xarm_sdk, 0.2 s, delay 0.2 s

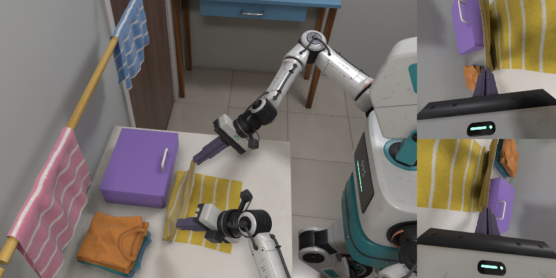R 598 -99 102, 72 28 -63, 66 1 75, 2. L 603 136 102, 74 -24 -63, -65 -2 -76, 2. Base. Camera 448 662 1054, 10 -66 -74, -99 -15 0
right.set_servo_cartesian([598.0, -98.5, 101.7, 130.0, -10.0, 102.9])
right.set_gripper_position(11)
left.set_servo_cartesian([602.9, 136.4, 101.8, -129.9, -9.8, -100.2])
left.set_gripper_position(12)
base.move(0.0, 0.0, 0.0)

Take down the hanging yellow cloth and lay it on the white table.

right.set_servo_cartesian([555.6, -97.6, 83.3, 130.2, -9.9, 102.8])
right.set_gripper_position(0)
left.set_servo_cartesian([561.2, 138.3, 82.5, -130.2, -9.9, -100.2])
left.set_gripper_position(0)
